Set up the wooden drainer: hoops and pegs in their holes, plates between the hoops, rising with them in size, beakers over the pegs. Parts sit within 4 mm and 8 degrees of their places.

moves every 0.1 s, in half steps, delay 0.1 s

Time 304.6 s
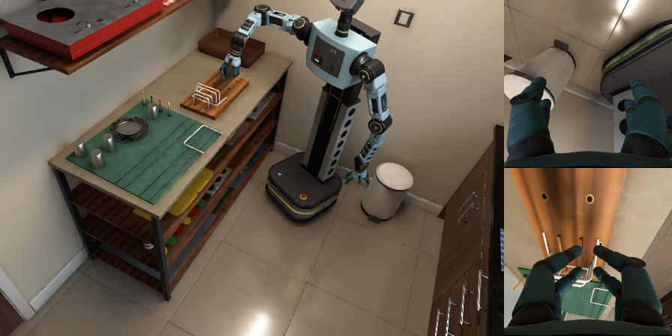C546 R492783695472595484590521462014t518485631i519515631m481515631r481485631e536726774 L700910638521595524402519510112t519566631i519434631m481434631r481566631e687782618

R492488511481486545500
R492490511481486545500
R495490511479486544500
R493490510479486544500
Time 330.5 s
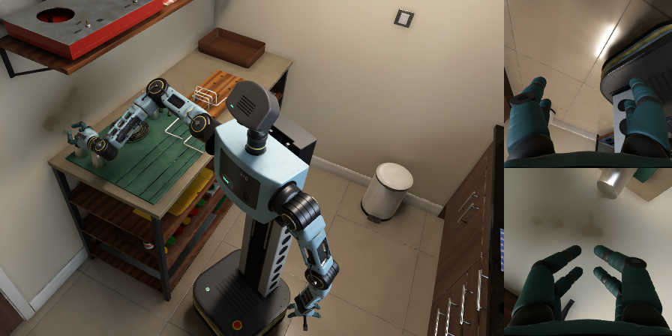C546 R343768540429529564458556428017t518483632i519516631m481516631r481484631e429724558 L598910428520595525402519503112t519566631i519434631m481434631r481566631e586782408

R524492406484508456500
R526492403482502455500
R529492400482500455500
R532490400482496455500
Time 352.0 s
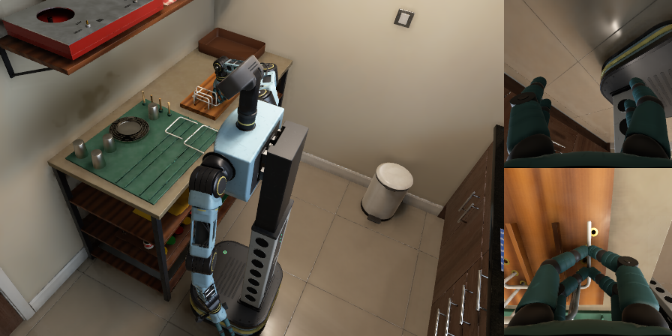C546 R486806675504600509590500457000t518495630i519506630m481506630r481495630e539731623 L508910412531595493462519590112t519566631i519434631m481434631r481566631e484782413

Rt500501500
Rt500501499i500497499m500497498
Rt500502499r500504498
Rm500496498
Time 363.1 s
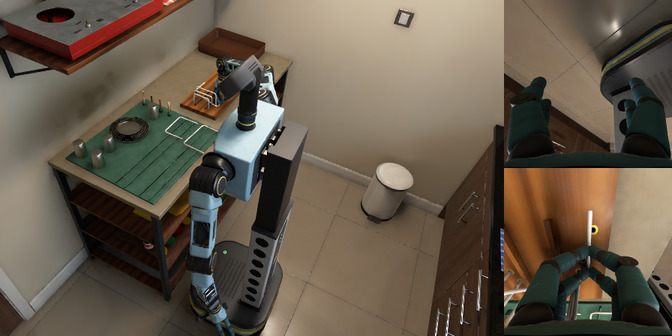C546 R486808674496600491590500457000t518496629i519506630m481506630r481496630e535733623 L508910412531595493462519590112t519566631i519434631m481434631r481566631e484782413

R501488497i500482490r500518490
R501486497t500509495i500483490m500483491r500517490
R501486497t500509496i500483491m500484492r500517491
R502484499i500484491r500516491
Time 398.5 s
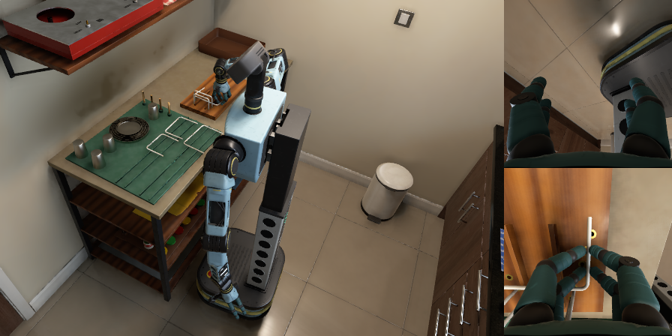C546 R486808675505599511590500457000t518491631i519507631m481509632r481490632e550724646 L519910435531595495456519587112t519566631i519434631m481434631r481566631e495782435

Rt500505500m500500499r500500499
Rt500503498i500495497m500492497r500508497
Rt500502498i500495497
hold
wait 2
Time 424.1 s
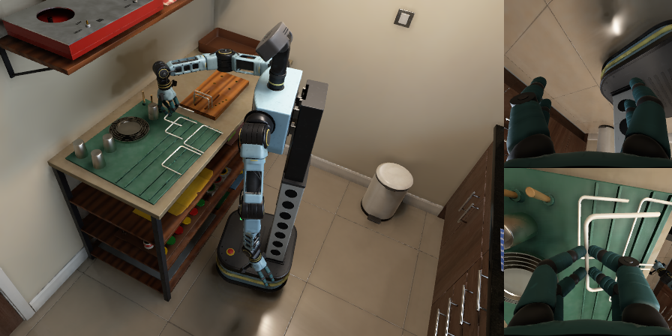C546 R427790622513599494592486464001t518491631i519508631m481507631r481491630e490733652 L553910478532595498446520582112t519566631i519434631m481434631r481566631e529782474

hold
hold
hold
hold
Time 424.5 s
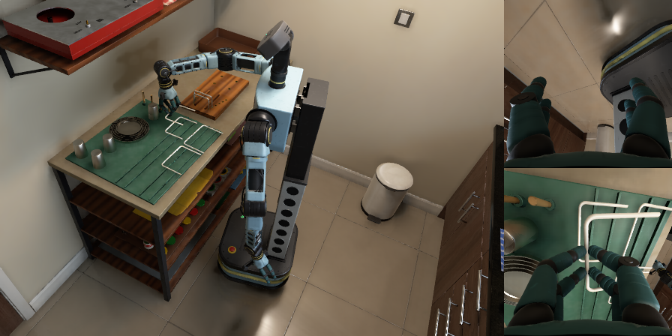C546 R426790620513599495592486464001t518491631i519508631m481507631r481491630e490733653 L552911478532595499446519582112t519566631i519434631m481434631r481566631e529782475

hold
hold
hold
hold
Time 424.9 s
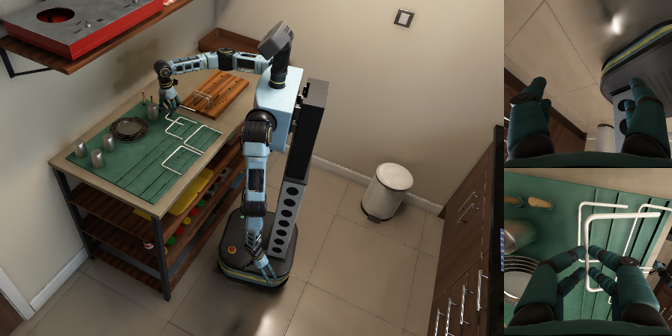C546 R427790621513599495592486464001t518491631i519508631m481507631r481491630e490733653 L553910478532595498446519582112t519566631i519434631m481434631r481566631e530782475

R509474510496494507500
R517448524492488517500
R528416540489482526500
R535396550486478531500
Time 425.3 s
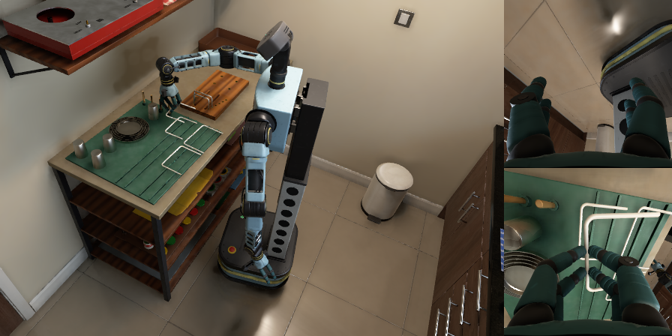C546 R428784624506600492595492470001t518491631i519508631m481507631r481491630e495731661 L553910478532595499446519582112t519566631i519434631m481434631r481566631e530782475

R538386554485474534500
R541388555483472536500
R539410555483472536500
R539438557483472536500
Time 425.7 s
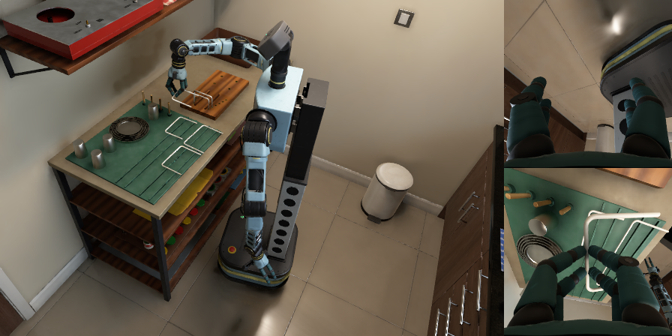C546 R434766632487598483598511484001t518491631i519508631m481507631r481491630e508726676 L553910478532595498446519582112t519566631i519434631m481434631r481566631e530782475

R539466557483472536500
R539486557484470538500
R539496555484472538500
R539498555484472538500
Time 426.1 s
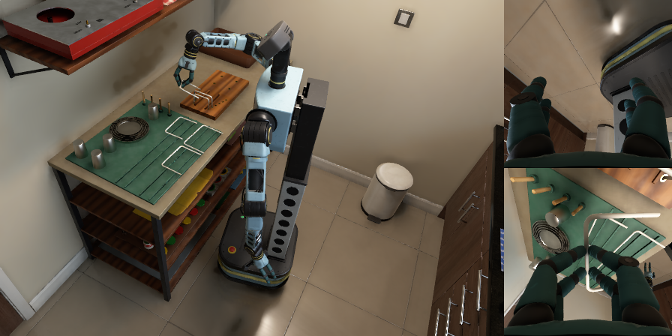C546 R441762642468590469594534500001t518491631i519508631m481507631r481491630e526728687 L553910478532595498446519582112t519566631i519434631m481434631r481566631e530782475

R539500555483472536500
R537500556483472536500
R537502556483472536500
R537500556484472538500
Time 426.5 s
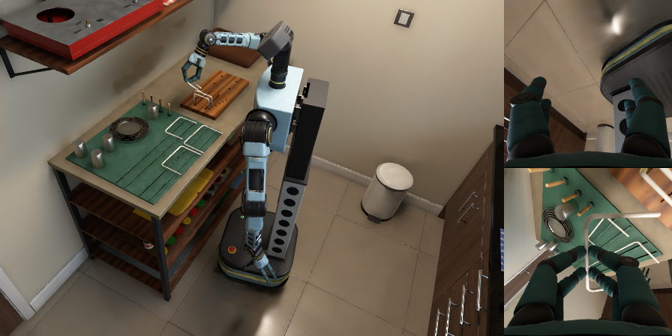C546 R446762650457580457586551509001t518491631i519508631m481508631r481491630e543727691 L553910478532595498446519582112t519566631i519434631m481434631r481566631e530782475

R537502556484472538500
R537500556482472538500
R535502557484472538500
R535502557484474538500
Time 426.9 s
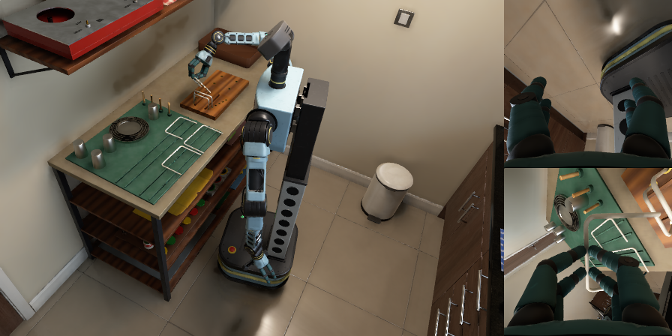C546 R452762659450565442571569516001t518491631i519508631m481508631r481491630e556724692 L553910478532595498446519582112t519566631i519434631m481434631r481566631e530782475

R534502555484474540500
R532502555484472540500
R532508555482472540500
R532518555482472540500
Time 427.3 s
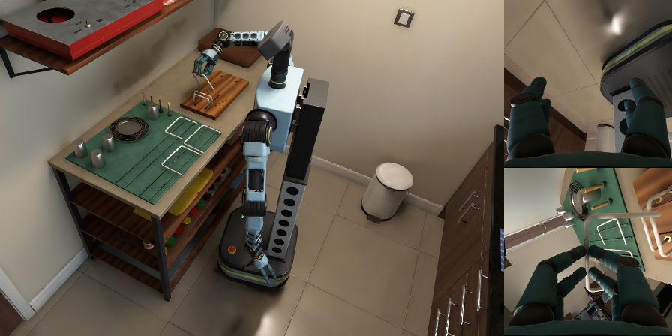C546 R458763669448545427548586518001t518491631i519508631m481508631r481491630e560723691 L553910478532595498446519582112t519566631i519434631m481434631r481566631e530782475

R532534555482472540500
R534550553484472540500
R534562553484472538500
R531566549485474535500
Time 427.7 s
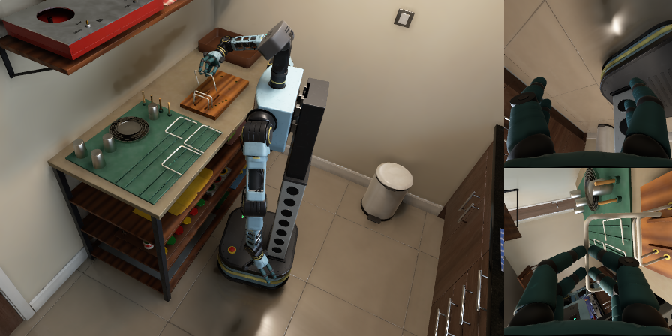C546 R464771678452526416525596515001t518491631i519508631m481508631r481491630e555728691 L553910478532595498446519582112t519566631i519434631m481434631r481566631e530782475

R523566535488478531500
R516564518490482524500
R505560496494488514500
R497554482
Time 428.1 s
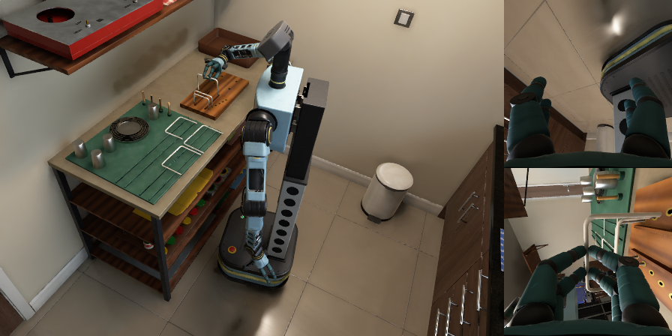C546 R466780682457516411512599512001t518491631i519508631m481508631r481491630e545739690 L553910479532595498446519582112t519566631i519434631m481434631r481566631e530782475

R493542477
R494528481
R497516488
hold
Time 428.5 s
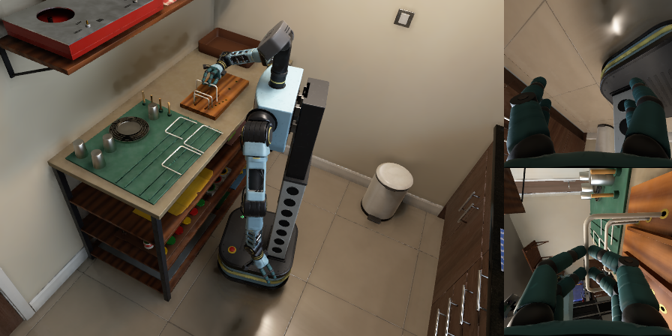C546 R465786679458515410511599511001t518491631i519508631m481508631r481491630e543742688 L553910478532595498446519582112t519566631i519434631m481434631r481566631e530782475

hold
hold
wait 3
R501498496
hold
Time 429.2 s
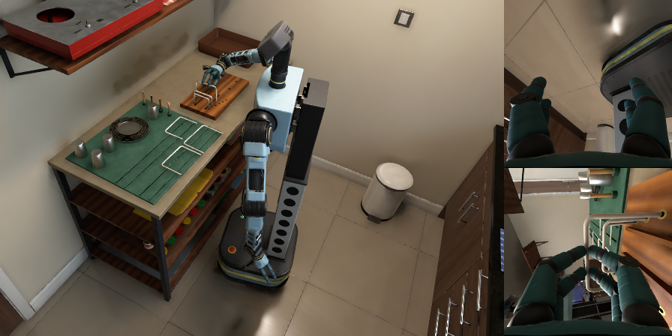C546 R465786679458515410511599512001t518491631i519508631m481508631r481491630e543742688 L553910478532595498446519582112t519566631i519434631m481434631r481566631e530782475

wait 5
Rt500510495i500484491m500484492
R501502496
R503504495
R502506493
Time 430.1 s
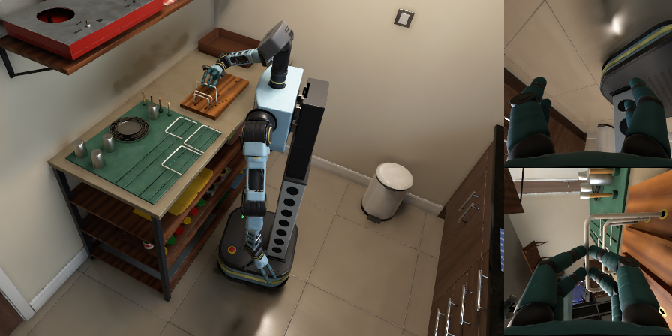C546 R465786678458515410511599512000t518491630i519508630m481508631r481491630e543742688 L553910478532595498446519582112t519566631i519434631m481434631r481566631e530782475

R500506494
hold
R501502496
R501502496
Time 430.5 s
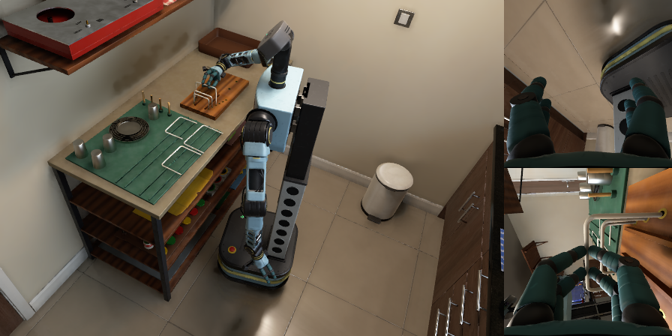C546 R465788678458515410511599512000t518491630i519508630m481508631r481491630e542743688 L553910478532595498446519582112t519566631i519434631m481434631r481566631e530782475

R501502496
hold
R499502496
Re494494502
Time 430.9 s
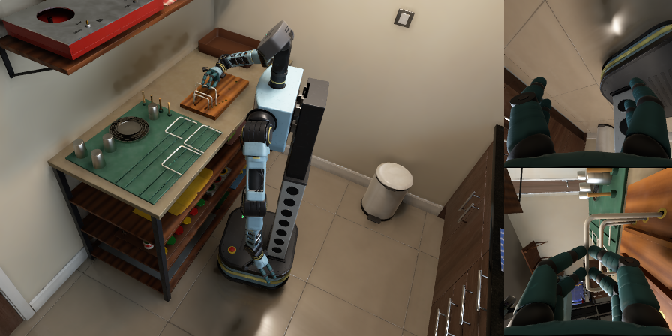C546 R464788677458515410511599512000t518491630i519508630m481508631r481491630e542743688 L553910478532595498446519582112t519566631i519434631m481434631r481566631e530782475

R501502496501500502500
R501500498
R501502498
hold
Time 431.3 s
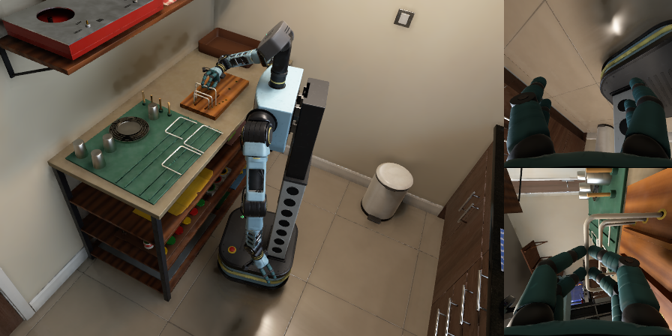C546 R464788677458515410510599512000t518491630i519508630m481508631r481491630e542742688 L553910478532595498446519582112t519566631i519434631m481434631r481566631e530782475

R502502499
hold
R502502499
R501502498
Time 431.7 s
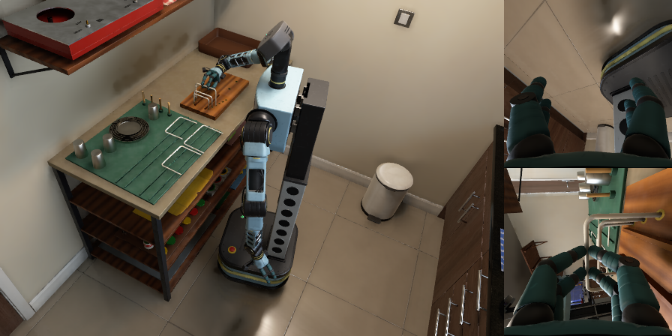C546 R464789677458515410510599512000t518491630i519508630m481508631r481491630e541743688 L553910478532595498446519582112t519566631i519434631m481434631r481566631e530782475

hold
R501502498
hold
hold
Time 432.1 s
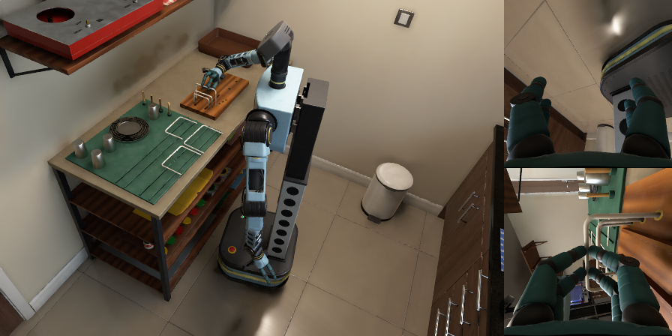C546 R464790677458515410510599512000t518491630i519508630m481508631r481491630e541743688 L553910478532595498446519582112t519566631i519434631m481434631r481566631e530782475

R501502498
R503506497502502501500
R503510497
R506512498503500503500
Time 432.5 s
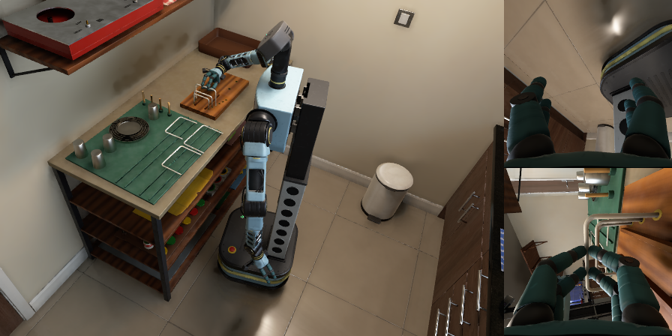C546 R464790677458515411510599512000t518491630i519508630m481508631r481491630e541743688 L553910478532595498446519582112t519566631i519434631m481434631r481566631e530782475

R505512496501500504500
R505512496501500504500
R503510497501500504500
hold
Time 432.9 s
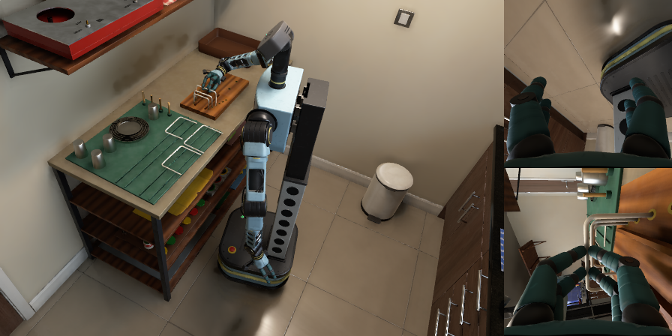C546 R465793677457515411508599513000t518491630i519508630m481508631r481491630e541744687 L553910478532595498446519582112t519566631i519434631m481434631r481566631e530782475

hold
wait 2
Rt500505498i500492496m500492496r500509496
Rt500501500i500501500m500499500r500499500
Rt500498500i500502500m500502500r500498500
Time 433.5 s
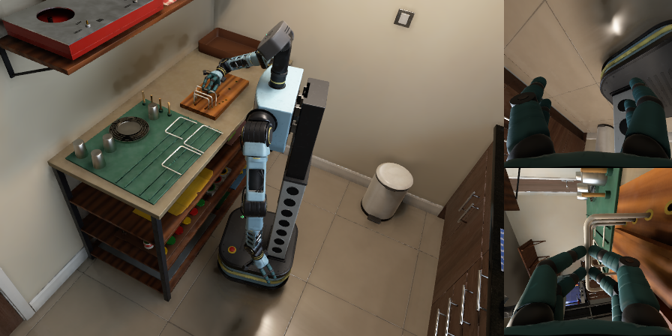C546 R465793677457515411507599513003t518491630i519510631m481509631r481490631e541745687 L553910478532595498446519582112t519566631i519434631m481434631r481566631e530782475

Rt500496500i500503500m500504500r500496500
Rt500489500i500510500m500512500r500490500
Ri500511500
Ri500508500
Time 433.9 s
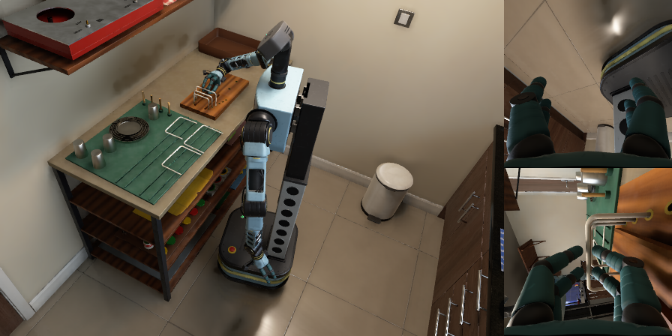C546 R465793677457515411507599513020t518481630i519517631m481518631r481482631e541745687 L553910478532595498446519582112t519566631i519434631m481434631r481566631e530782475

hold
hold
hold
hold
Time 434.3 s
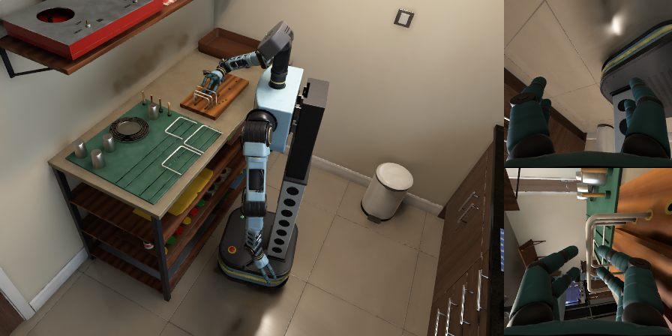C546 R465793677457515411507599513026t518479631i519521631m481521631r481479631e541745687 L553910478532595498446519582112t519566631i519434631m481434631r481566631e530782475

hold
R507498509
R513498525
R523494543
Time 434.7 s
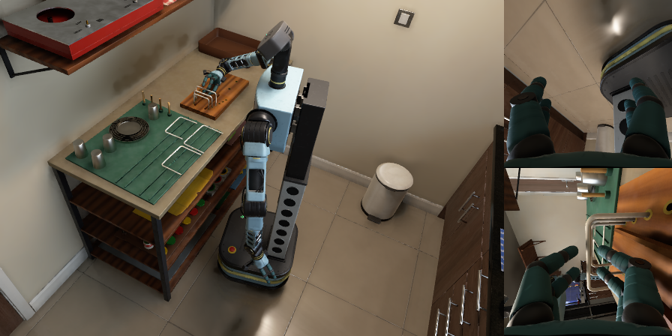C546 R466793679457515411507599513026t518479631i519521631m481521631r481479631e541745687 L553910478532595498446519582112t519566631i519434631m481434631r481566631e530782475

R527488557
R526462555
R523424545
R514404527501502498500
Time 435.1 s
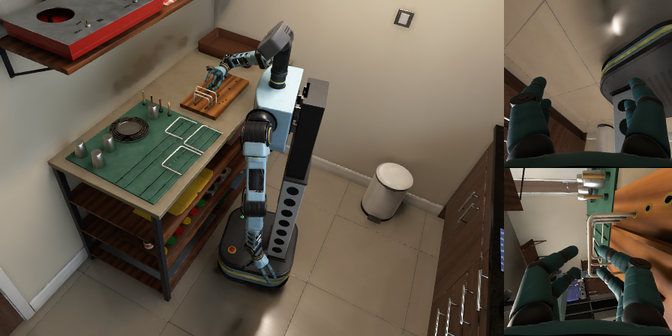C546 R470786688457515411507599513026t518479631i519521631m481521631r481479631e540744687 L553910479532595498446519582112t519566631i519434631m481434631r481566631e530782475

R506406507504506491500
R494432485507514481500
R482462466509520474500
R474488451512526468500
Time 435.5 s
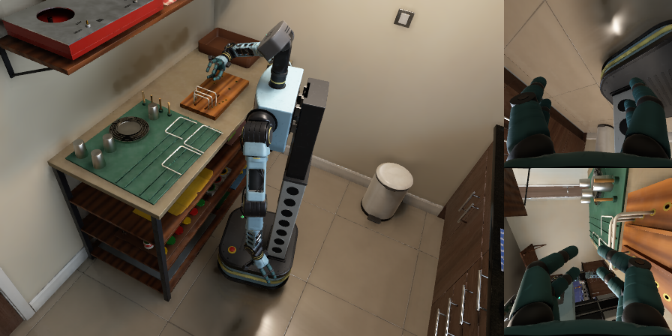C546 R468776686452524415519597516026t518479631i519521631m481521631r481479631e550734691 L553910478532595498446519582112t519566631i519434631m481434631r481566631e530782475

R467502443512530463500
R466506441514530463500
R466506439514530463500
R465508442514530461500
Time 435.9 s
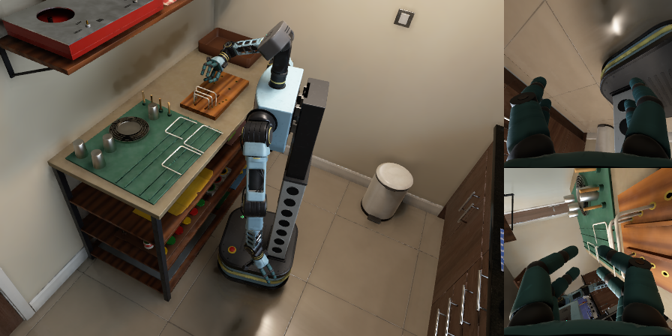C546 R463777678447539425540590518026t518479631i519521631m481521631r481479631e557727691 L553910478532595498446519582112t519566631i519434631m481434631r481566631e530782475

R464508440514532461500
R465508442514532461500
R465506442514530463500
R465506442514530463500
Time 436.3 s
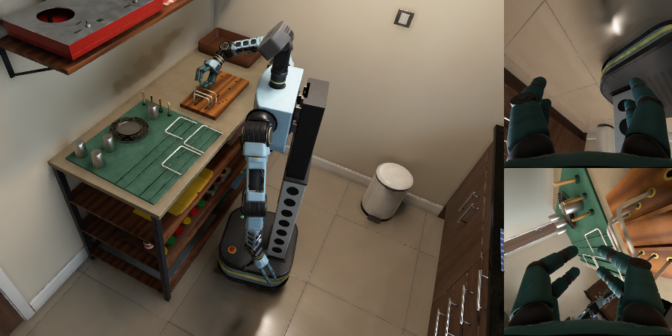C546 R456780668446559439565575515026t518479631i519521631m481521631r481479631e559725691 L553910478532595498446519582112t519566631i519434631m481434631r481566631e530782475

R464506440514530463500
R462506440514530463500
R463506442514532463500
R463506442514532463500
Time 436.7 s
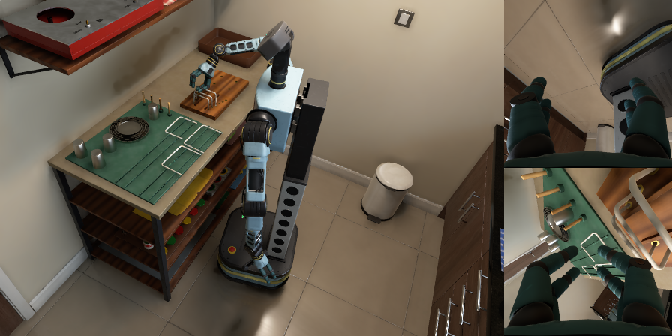C546 R451781659451572451579560509026t518479631i519521631m481521631r481479631e553728692 L553910478532595498446519582112t519566631i519434631m481434631r481566631e530782475

R461506443516532462500e423520493
R461508443516532462500
R461508445516532462500
R461508445516532462500
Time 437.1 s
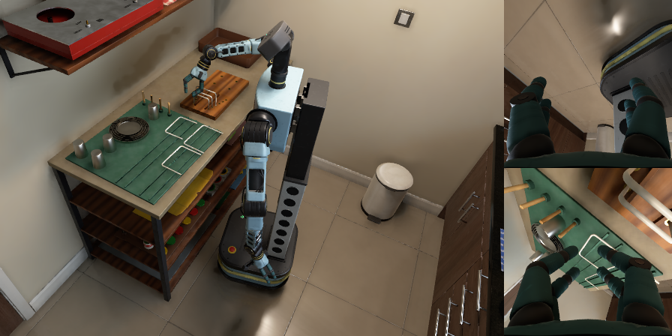C546 R444783650461585465591541498026t518479631i519521631m481521631r481479631e539732690 L553910478532595498446519582112t519566631i519434631m481434631r481566631e530782475

R463508442514532463500
R463508442514530463500
R463508442514530461500
R463508442514530461500
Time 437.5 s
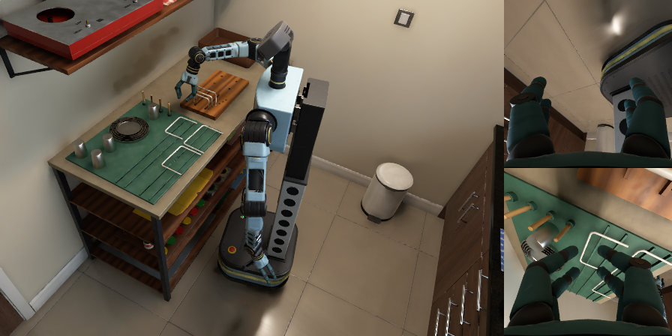C546 R437785640479595479597517482026t518479631i519521631m481521631r481479631e521734684 L553910478532595498446519582112t519566631i519434631m481434631r481566631e529782475

R462508440516530462500
R464508440516530462500
R465510442514530463500
R463512444515528465500
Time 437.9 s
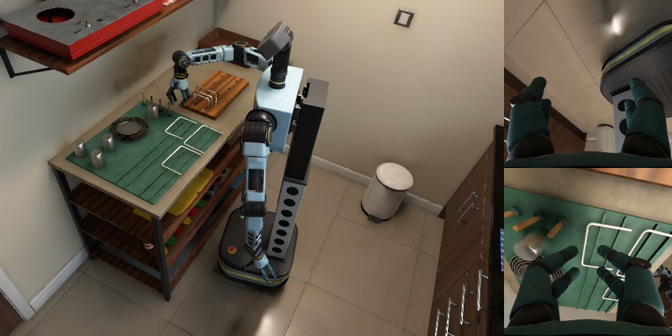C546 R432787632496599487595500468026t518479631i519521631m481521631r481479631e503734671 L553910478532595498446519582112t519566631i519434631m481434631r481566631e530782475

R466516447513528465500
R473528458511522474500
R486548473508514483500
R494558487
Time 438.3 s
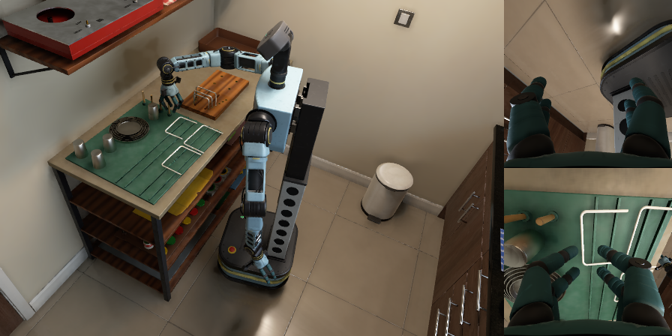C546 R427792625512599493588486455026t518479631i519521631m481521631r481479631e492734656 L553910478532595499446519582112t519566631i519434631m481434631r481566631e530782475

R501556498
R502542501
hold
hold
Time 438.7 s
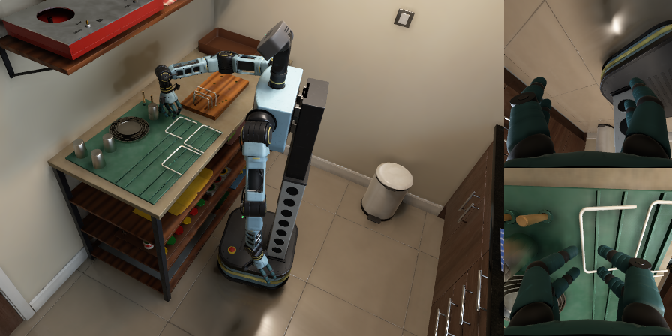C546 R427799624513599493588485455026t518479631i519521631m481521631r481479631e491737653 L553910478532595498446519582112t519566631i519434631m481434631r481566631e530782475

hold
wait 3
R502500501
R503500503
hold
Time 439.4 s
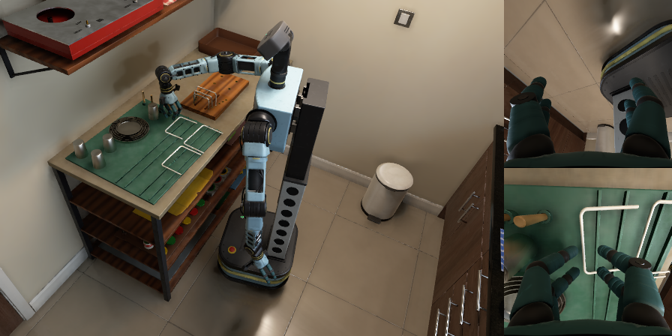C546 R427800624513599494588486455026t518479631i519521631m481521631r481479631e492737653 L553910478532595499446519582112t519566631i519434631m481434631r481566631e530782475

hold
hold
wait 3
R502522499500496500500t500504500i500496500m500494499r500504500
R502544499500494500500
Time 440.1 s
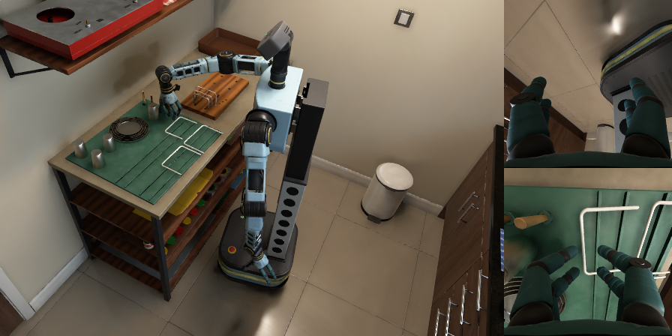C546 R427802625513599494588486456022t518481631i519519631m481519631r481481631e492737653 L553910478532595498446519582112t519566631i519434631m481434631r481566631e530782475

R502562499t500504501i500496501m500495500
R502564499t500499500i500499500m500499500r500500501
R502554499501498502500t500503499i500494498m500494498r500506498
R502538501t500502500i500498500m500499500r500503500
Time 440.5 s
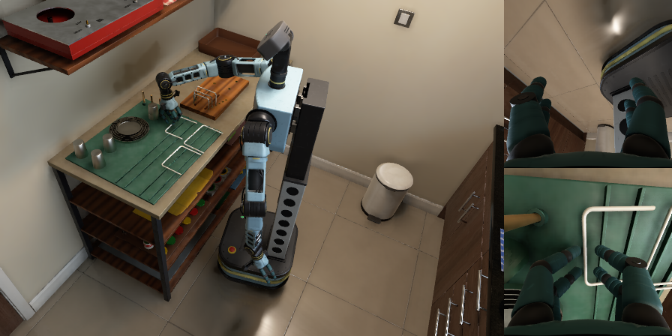C546 R426812624513599494589486457015t518484630i519515630m481514630r481485630e491742650 L553910478532595499446519582112t519566631i519434631m481434631r481566631e530782475

R502520501t500504499i500494498m500494498r500506498
Rt500507498i500489496m500489496r500510496
Rt500499501i500501501m500502501r500498501
Rt500501500i500498500m500498500r500502500
